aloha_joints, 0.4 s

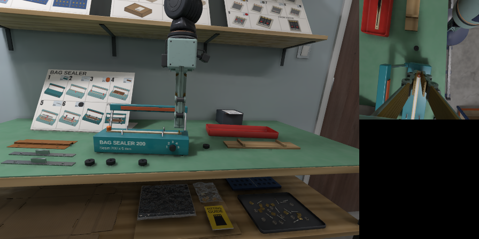R joints 45 26 121 0 33 142, 464 -438 107, 0 0 -100, 13 99 0, 13. Torso joints 25. Base. Camera 540 101 237, -14 -96 -23, -99 13 4
[0.789, 0.456, 2.114, 0.002, 0.577, 2.480, 0.08, 0.025, 0.000, 0.000, 0.000]

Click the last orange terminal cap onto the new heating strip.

[0.788, 0.456, 2.122, -0.001, 0.564, 2.488, 0.05, 0.025, 0.000, 0.000, 0.000]
